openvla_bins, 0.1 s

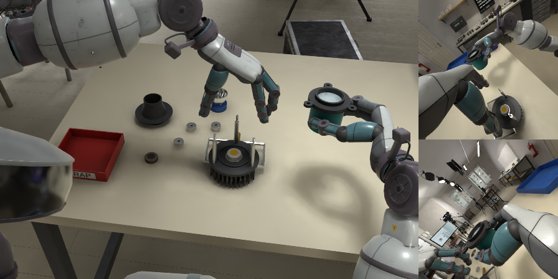R 241 -50 902, -76 -26 60, 63 -51 58, 57, tips 25 18 153, 29 96 154, 5 96 153. L 57 -60 939, 0 75 66, -100 -6 6, 110, tips 22 9 153, 30 -118 157, 5 -124 155. Base. Camera 746, 0 -75 -66

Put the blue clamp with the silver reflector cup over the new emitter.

128 128 128 128 128 128 91 128 128 128 128 128 128 128 128 128 127 121 136 128 128 128 203 128 125 128 128 128 128 128 131 128 128 128 128
